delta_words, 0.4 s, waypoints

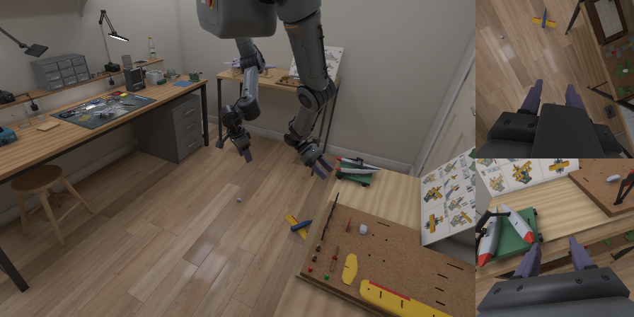R 391 671 927, 66 53 -54, -63 0 -78, 56. L 41 613 960, 31 94 16, 45 0 -89, 48. Base. Camera 1534, 1 55 84, 100 -1 0

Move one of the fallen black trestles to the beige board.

R left 33 up 27 away 4 tipaway 4 cw 1 close 28 B500500500
